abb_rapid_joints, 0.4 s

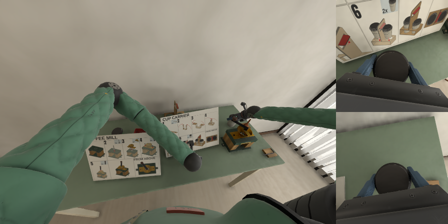R joints 85 80 -121 96 -111 24 22, 710 -668 79, 53 7 -85, 14 -99 1, 82. L joints 82 -2 -126 121 -150 76 117, 440 -212 78, 48 -23 -85, -44 -90 0, 82. Torso joints 835. Base. Camera 144 -21 797, 71 -10 -70, -14 -99 0
T_ROB_R: MoveAbsJ [85.2,79.7,-120.9,96.1,-110.7,23.5,22.3], vmax, fine, tool0;
T_ROB_R: g_MoveTo 82.0;
T_ROB_L: MoveAbsJ [82.3,-1.9,-126.5,120.8,-149.8,76.5,116.6], vmax, fine, tool0;
T_ROB_L: g_MoveTo 81.7;
Set_torso [835.0];
Set_base [0.0,0.0,0.0];

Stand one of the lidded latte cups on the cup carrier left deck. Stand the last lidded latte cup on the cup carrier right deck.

T_ROB_R: MoveAbsJ [86.6,80.8,-120.0,97.3,-108.7,25.6,19.7], vmax, fine, tool0;
T_ROB_R: g_MoveTo 69.8;
T_ROB_L: MoveAbsJ [85.2,-0.9,-124.0,123.5,-146.8,76.9,115.2], vmax, fine, tool0;
T_ROB_L: g_MoveTo 69.8;
Set_torso [837.8];
Set_base [0.0,0.1,0.0];
